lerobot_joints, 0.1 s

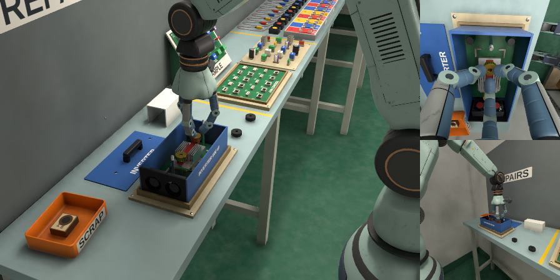R joints 10 8 110 2 51 -163, 407 -69 94, -1 0 -100, -88 47 0, 14, tips 0 -15 147, 13 7 147, -13 7 147. Torso joints 148. Base. Camera 48 700 613, 33 -77 -54, -92 -39 0
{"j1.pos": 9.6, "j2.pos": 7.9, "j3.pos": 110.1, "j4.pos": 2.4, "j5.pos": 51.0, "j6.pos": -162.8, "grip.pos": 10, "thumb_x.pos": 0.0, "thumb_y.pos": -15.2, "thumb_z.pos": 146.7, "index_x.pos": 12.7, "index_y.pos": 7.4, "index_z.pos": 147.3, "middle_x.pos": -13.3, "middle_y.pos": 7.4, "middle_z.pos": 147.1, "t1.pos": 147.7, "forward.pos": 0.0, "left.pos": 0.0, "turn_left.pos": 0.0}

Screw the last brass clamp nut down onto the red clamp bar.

{"j1.pos": 9.6, "j2.pos": 8.0, "j3.pos": 110.2, "j4.pos": 2.4, "j5.pos": 50.8, "j6.pos": -163.8, "grip.pos": 4, "thumb_x.pos": 0.0, "thumb_y.pos": -10.3, "thumb_z.pos": 146.8, "index_x.pos": 8.7, "index_y.pos": 5.4, "index_z.pos": 147.3, "middle_x.pos": -8.3, "middle_y.pos": 5.4, "middle_z.pos": 147.1, "t1.pos": 147.7, "forward.pos": -0.1, "left.pos": 0.1, "turn_left.pos": 0.0}
